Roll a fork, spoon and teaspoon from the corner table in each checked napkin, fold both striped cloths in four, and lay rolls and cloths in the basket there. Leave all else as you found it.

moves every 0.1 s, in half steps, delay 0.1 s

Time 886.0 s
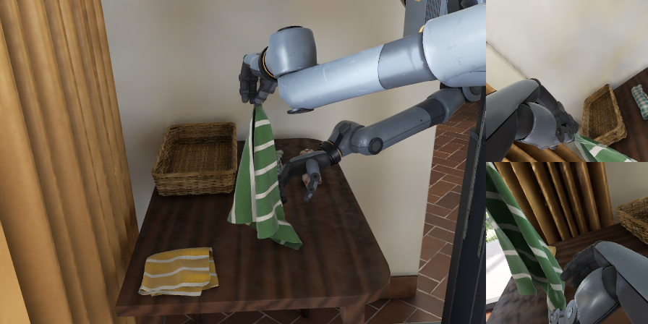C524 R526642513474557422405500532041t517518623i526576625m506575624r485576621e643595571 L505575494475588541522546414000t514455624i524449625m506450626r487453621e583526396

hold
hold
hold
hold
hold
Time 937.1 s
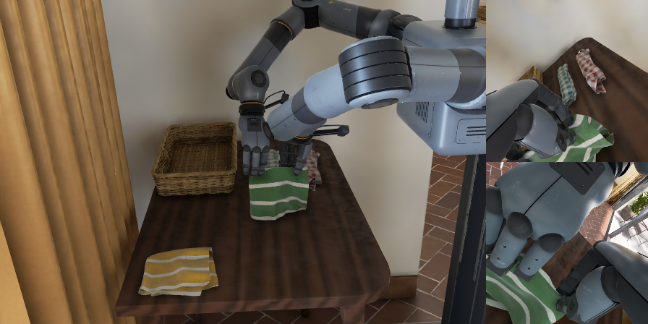C524 R504634531491599510508511401000t515534623i524549624m506550626r487548621e546546617 L529633532491599510507511401000t516458622i525441624m506441625r487444622e546549427

R499518470502500500500e481502472 L502520468502500500500
R497518470e481506472 L503520470502500500500
R497520470502500502500e480508470 L505522471504500500500
R499520470502500502500 L505522471
R497520470502500502500t506532486 L505522469502502500500
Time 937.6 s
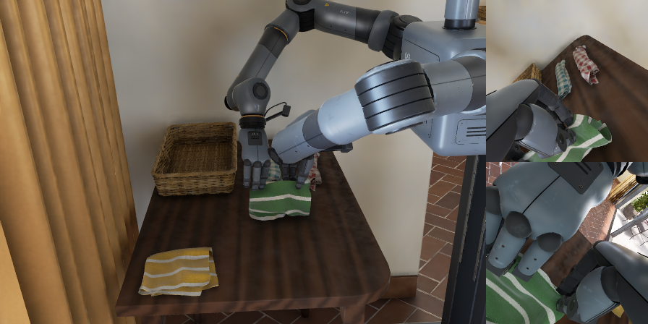C524 R505639522491599512507513401000t515534623i524549624m506550626r487548621e541547609 L529639524491599513507513401000t516458622i525441624m506441625r487444622e551555418

R497520470502500502500 L505522469502502500500
R497520470502500500500 L505522469502500498500
R497520470502500500500 L505522469504500498500
R499520470502500502500 L505522469
R499518470502500502500 L505522469502500500500
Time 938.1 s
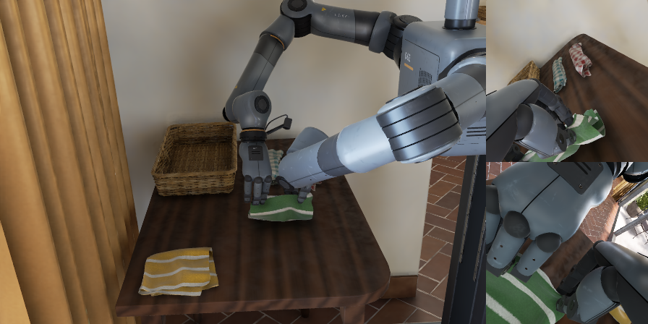C524 R505645514492599514507515401000t515534623i524549624m506550626r487548621e536549600 L529645516491599515507515401000t516458622i525441624m506441625r487444622e558563411

R497518470504500502500 L505520469504500500500
R497520470 L505522469
R497520470502500502500 L505522469502500500500
R497522472502500502500 L505524471504500500500
R495522472504500502500 L505524471506500499500
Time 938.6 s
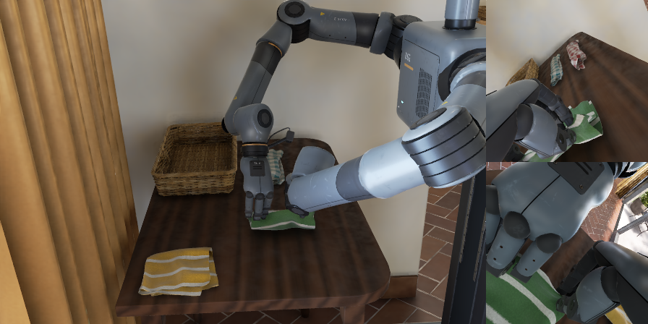C524 R505651506491598517507518402000t515534623i524549624m506550626r487548621e533551590 L529650508491598517507518402000t516458622i525441624m506441625r487444622e565569405

R495522472504500502500 L505524471
R493520473504500502500 L503524473504500500500
R494512485 L504516483
hold
hold
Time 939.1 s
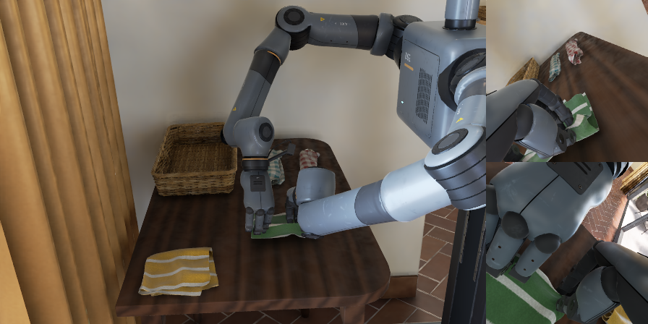C524 R505656500491597520507521403000t515534623i524549624m506550626r487548621e531554581 L529655501491597520507521402000t516458622i525441624m506441625r487444622e573575401

R494498503500500500500
hold
hold
R497502492504500500500 L505504489514502498500
R498504484508500499500 L506508479528502497500
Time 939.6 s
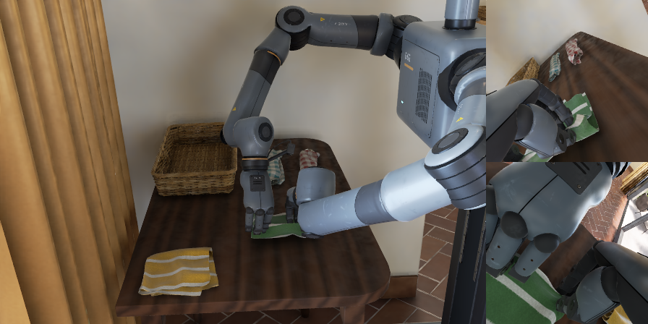C524 R505656500491597521507521403000t515534623i524549624m506550626r487548621e531554581 L529655502491597522507522403000t516458622i525441624m506441625r487444622e573575401

R499506478510502499500 L505512473532502496500
R499506476512502499500 L503512473532502496500
R497506478512500499500 L503512475532500496500
R498508482512500499500 L501512478530500499500
R498508480512500499500 L501512478530500501500
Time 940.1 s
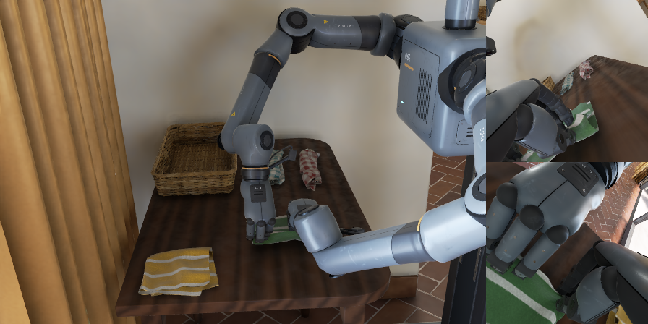C524 R506658494494595531507531405000t515534623i524549624m506550626r487548621e530554570 L530657495494588548506548413000t516457622i525441624m506441626r487444622e587589398

R497506478512500501500 L503512477532498500500
R497508478514500500500 L503514477532498500500
R498508480514500500500 L502514480528498501500
R497504488 L501510488518500502500
hold
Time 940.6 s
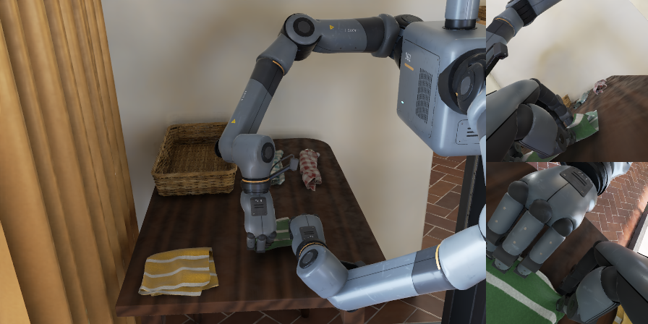C524 R506660489494591542507542410000t515534623i524549624m506550626r487548621e532557558 L530660491493572570506570429000t516457622i525440624m506441626r487444622e595599400

L502502500
hold
hold
hold
Rt506532487
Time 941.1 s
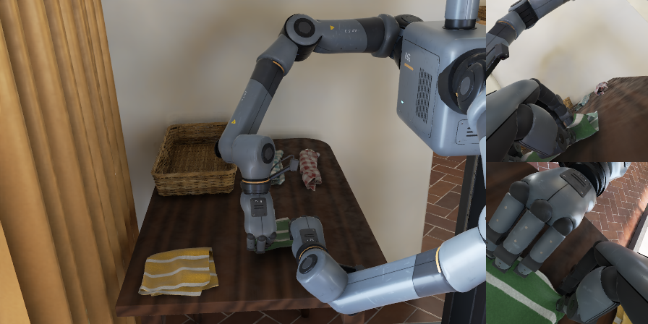C524 R506660489494591542507542410000t515534623i524549624m506550626r487548621e532557557 L530660490493571571506571430000t516457622i525440624m506441626r487444622e595601401

Rt504521493i499492496m500497497r499507501
Rt502499499i501512501m500511500r498520502
R498498500t502483500i502525500m500525499r497529501
Rt501478501m500525500r498520499
Ri502518499m500515499
Rt500493500i501508499m500505499r500504499
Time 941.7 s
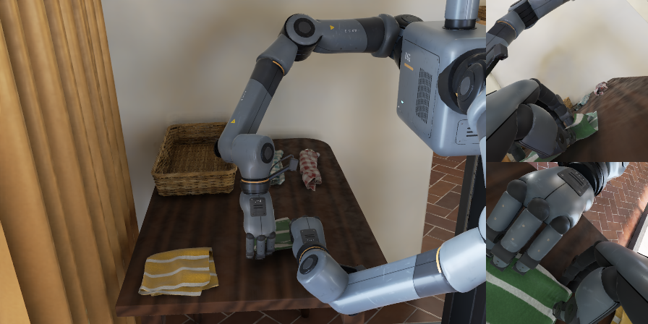C524 R505660489494591542507542410033t517522624i526570625m506572625r485574622e532557557 L530660490494571571506571430000t516457622i525440624m506441626r487446621e595601401

Rt500499500i500503500
hold
hold
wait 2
R500496500
hold
